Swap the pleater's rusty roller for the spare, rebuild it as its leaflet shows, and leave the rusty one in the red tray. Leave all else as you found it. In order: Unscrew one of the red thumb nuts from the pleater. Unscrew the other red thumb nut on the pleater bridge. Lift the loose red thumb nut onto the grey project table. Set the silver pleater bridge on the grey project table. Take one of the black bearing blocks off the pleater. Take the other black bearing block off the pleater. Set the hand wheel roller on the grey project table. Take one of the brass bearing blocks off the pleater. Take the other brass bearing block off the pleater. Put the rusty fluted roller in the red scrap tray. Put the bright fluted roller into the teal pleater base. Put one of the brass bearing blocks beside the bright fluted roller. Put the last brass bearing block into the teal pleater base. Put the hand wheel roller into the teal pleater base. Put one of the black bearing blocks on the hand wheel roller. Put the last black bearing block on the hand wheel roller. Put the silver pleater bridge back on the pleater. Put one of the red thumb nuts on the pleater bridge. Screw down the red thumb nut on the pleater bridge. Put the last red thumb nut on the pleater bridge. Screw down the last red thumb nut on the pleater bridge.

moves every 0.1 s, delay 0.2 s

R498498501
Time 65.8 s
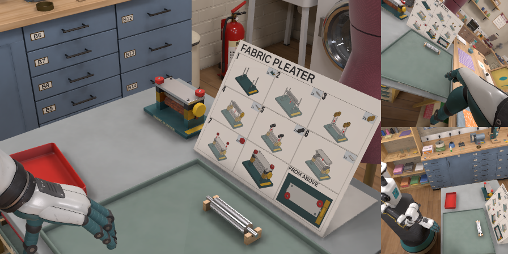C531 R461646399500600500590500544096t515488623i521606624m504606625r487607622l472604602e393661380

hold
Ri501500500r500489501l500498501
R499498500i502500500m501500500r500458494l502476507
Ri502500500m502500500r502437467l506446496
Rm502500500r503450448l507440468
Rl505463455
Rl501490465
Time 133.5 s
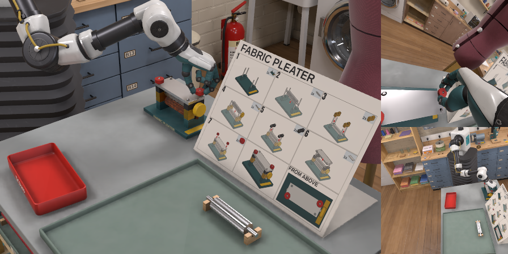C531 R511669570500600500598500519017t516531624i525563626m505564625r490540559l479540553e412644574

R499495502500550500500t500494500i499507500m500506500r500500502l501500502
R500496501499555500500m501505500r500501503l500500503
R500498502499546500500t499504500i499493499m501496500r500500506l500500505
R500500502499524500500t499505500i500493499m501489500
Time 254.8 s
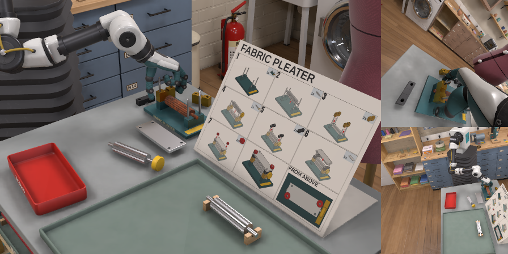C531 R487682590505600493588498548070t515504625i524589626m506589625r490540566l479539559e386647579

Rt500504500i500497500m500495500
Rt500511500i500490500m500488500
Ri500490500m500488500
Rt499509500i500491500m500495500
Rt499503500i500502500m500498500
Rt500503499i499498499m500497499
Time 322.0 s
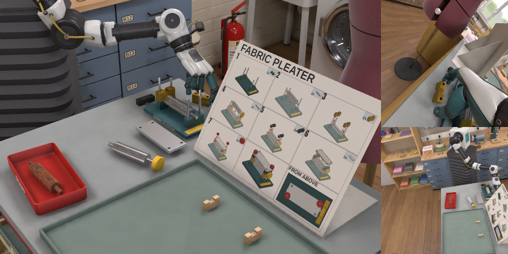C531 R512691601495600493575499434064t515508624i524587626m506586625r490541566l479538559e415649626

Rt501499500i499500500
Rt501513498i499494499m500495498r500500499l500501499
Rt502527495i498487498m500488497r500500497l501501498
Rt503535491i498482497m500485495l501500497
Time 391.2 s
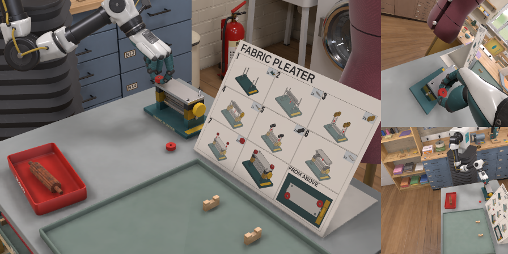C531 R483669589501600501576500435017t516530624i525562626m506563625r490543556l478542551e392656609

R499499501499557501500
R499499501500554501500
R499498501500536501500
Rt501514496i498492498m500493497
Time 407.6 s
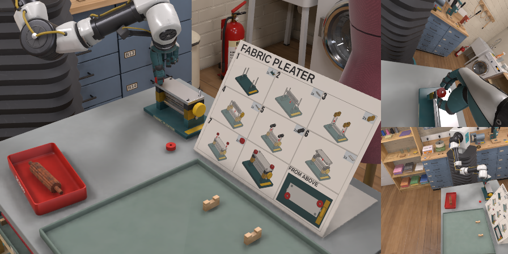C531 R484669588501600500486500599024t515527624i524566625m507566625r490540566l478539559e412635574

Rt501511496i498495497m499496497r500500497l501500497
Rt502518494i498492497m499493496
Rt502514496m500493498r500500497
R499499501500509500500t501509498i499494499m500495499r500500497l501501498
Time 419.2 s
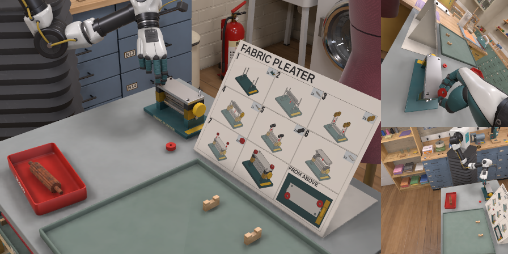C531 R483670589501600500502500400018t514530624i523562625m506562625r490543556l478541551e408652622

Rt501504499i500498499m500498499
R499498501500495501500t501499500i500502500m500501500
R499497502500474501500t501497500i500504500m500503500
R499496502500454500500t501496500i500507500m500506500
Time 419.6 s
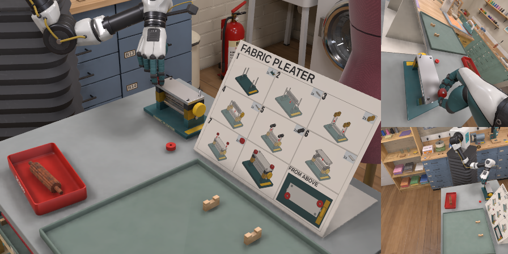C531 R484670588500600500495500400020t513528624i523563625m506563625r490543556l478541551e410651622

R498495501500445500500t501494500i500507500m500507500r500497503l501498503
R498495500500444500500t501497500i500504500r500498506l501498505
R499497500500444500500m500502500r500499505l500499504
R499498501500445499500r500500503l500500502
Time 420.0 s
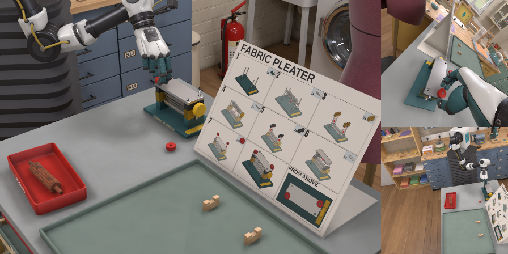C531 R483669588500600500564500423033t514523624i523570625m506570625r490540559l479539554e396656614

R499499501500447499500t500500501r500500502l500500502
R499499501501449500500r500500502
R499499502501450501500r500500502
R499498502501450501500r500500502l500500502
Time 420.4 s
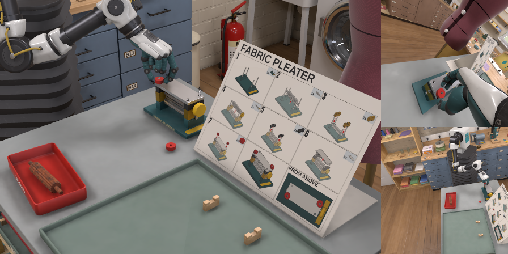C531 R483669588500600499598499482033t515523624i523570625m506571625r490540562l478539557e387654593

R500499501501451500500r500500502
R501499500501452500500r500500502
R501499500501453501500l501500501
R501498500501452501500
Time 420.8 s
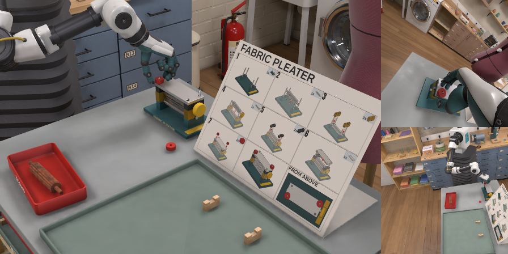C531 R483669588500600499585500553033t515523625i523570625m506571625r490540565l478539559e385638566

R501498500501451500500
R501499501501448501500
R500499501500446501500t500504500i500498500m500498500
R500499502501459501500t500509500i500491500m500491500
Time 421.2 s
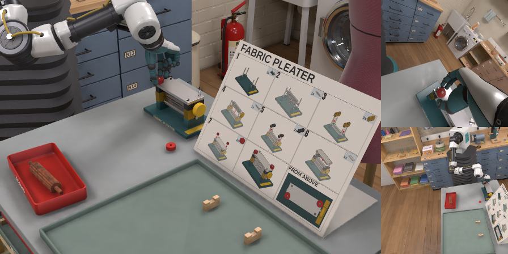C531 R483669588501600499520501598033t515523625i523570625m506571625r490540566l479539559e404635568

R499501502500482501500t501507498i500497499m500498499r500500499
R498501500t500506500i500495500m500495500r499500500
R498500500500499501500t500499500i500499500m500496500
Rt500498500i500501500m500496500r500500501
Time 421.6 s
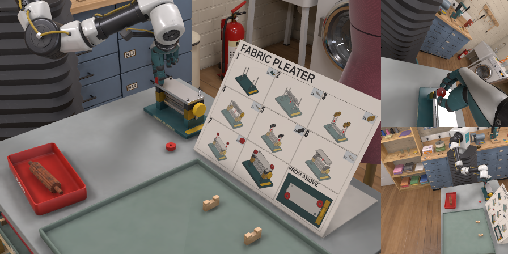C531 R484670588501600500483500599021t515529624i523565625m506566625r490540566l479539559e414635575

Rt501503499i500498499m501500500
R499498501499501500500t501511498i499494499m500497499r500500498l500500499
R499498500499516500500t501513497i499493499m500496498r500500497l500500497
R498499500500537500500t502514496i499493498m499494497r500500497l501500497
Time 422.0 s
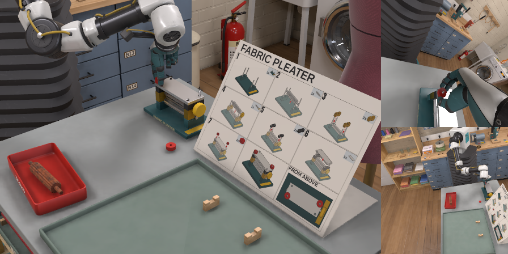C531 R484670588500600500483500598020t515529624i524565625m506563625r490540566l479539559e415635576

R498499501500550499500t502514496i499492498r500500497
R498498501500553499500t503515495i499491497m500493497r500500497l501501498
R498498501501551499500t503517495i499490497m500492497r500500497l500500498
R499498502501550499500t504518494i498489497m500491497r500500497l500500498
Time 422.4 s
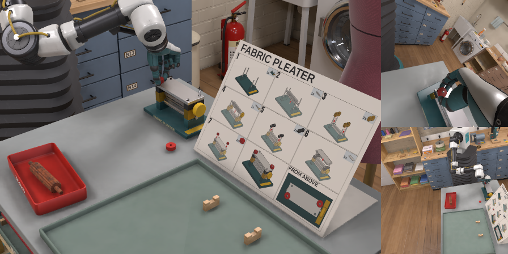C531 R483670588500600499537501593017t513532624i524564625m506563624r490540562l479539556e402635567

R499498503500549500500r500501497l500500498
R500498503500549500500t505517494l500501498
R500498502500551499500r500501498l500501498
R500498502499551499500
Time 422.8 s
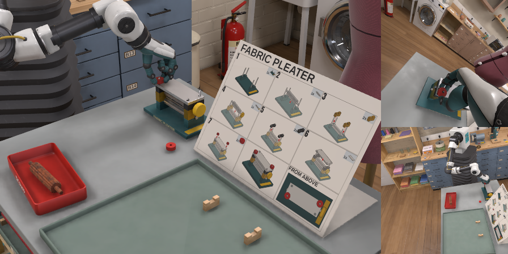C531 R483670588499600500590500544017t512532624i524564625m506563625r490541559l479540553e386637564

R500498502499551500500t507518494r500501498l500501499
R501498502499552501500
R501498501499551501500
R500498501499553501500t509519494i498491497r499501499l500501499
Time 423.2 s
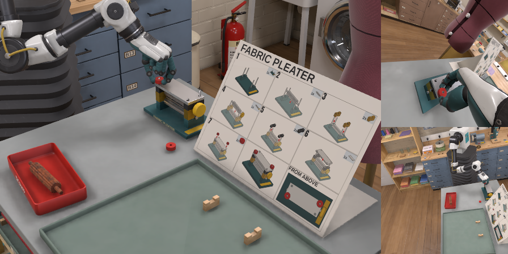C531 R483670588501600501596500472017t511532624i524563625m506563625r490542557l478541552e385652589

R500498501499547500500
R500498502499528500500
Rt513519494
Rt515519494m499490496
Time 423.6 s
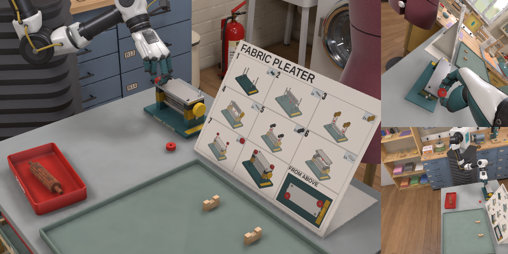C531 R483670589501600500555500416016t508532623i524562625m506563625r490543556l478542551e397656616

hold
Rt516520494
hold
Rt510513497i498494498m500494498
Rt502503499i500499499m500499499
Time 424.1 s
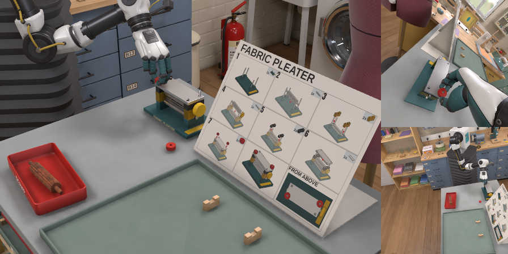C531 R483670589500600500554500416016t509532624i524562625m505563625r490543556l478542551e397656617

Rt495499499i500502500m500501500
Rt496497499i500504500m500503500
R499497500500499500500t498494500i500507500m500506500r500500501l500499501
R499494501500493500500t501490500i500510500m501511500r500500503l501498503
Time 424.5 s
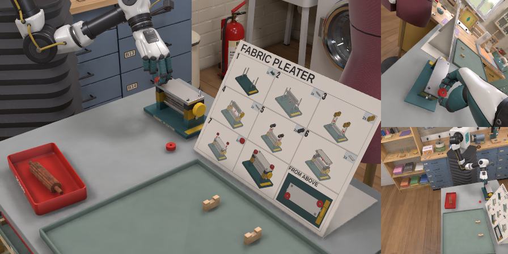C531 R483670589500600500554500416020t511529624i524564625m505564625r490543556l478542551e398656617

R499491501500487500500t503492500i499507500m501507500r500499504l501498506
R500490501500484500500t504496500r500498507l500499503
R500489500500484500500t503497500i500502500m500502500r500500504l501498503
R500487496500486500500t502498501m500502500r500501503l501499503
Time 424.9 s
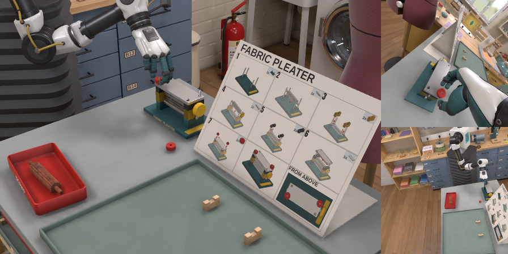C531 R483668589500600500564500423038t512520624i524573625m506574625r490542560l478540555e396656613

R501488490500487500500r500500502l501499503
R503492482500484500500i500501500r500500502
R505496476500479500500l500500502
R505498472500475500500r500499501
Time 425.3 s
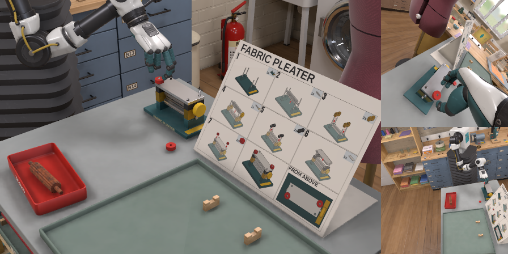C531 R484664585500600500579500439042t515518625i524575625m506575625r490541564l479539558e394654599

R505499470500473500500
R505499469500471499500r500499501
R505500468501470499500
R506502468501469500500
